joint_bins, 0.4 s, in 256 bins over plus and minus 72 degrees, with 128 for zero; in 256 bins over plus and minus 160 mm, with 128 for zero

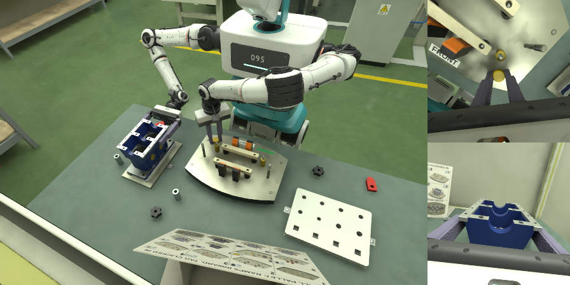R joints 22 84 -82 129 -73 -65 -47, 441 -325 133, 100 9 1, 9 -100 0, 128. L joints 104 -13 -110 99 -79 65 -22, 276 -115 59, 0 0 -100, 77 -64 0, 29. Torso joints 349. Base. Camera 819 276 796, -53 -39 -75, -51 85 -8

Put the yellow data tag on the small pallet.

134 121 134 121 137 137 124 255 128 128 128 128 128 128 128 0 128 128 128 128
